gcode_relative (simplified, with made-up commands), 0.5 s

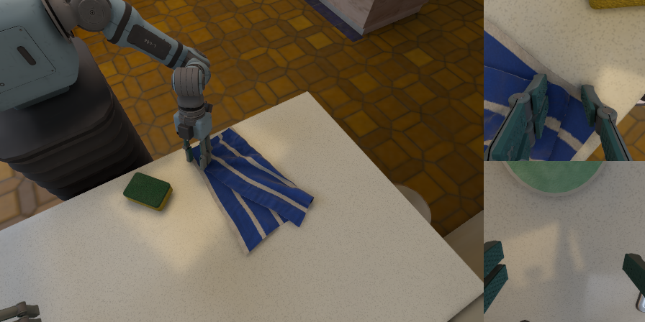R 553 -212 77, 0 0 -100, 0 -100 0, 120. L 355 282 7, 25 -19 -95, -81 -58 -9, 38. Camera 758 193 678, -43 25 -87, 52 85 -1

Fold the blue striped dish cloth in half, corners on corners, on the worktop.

T2 G91 G1 X2.4 Y1.9 Z9.3 A0.0 B-0.1 C1.6 S43.7
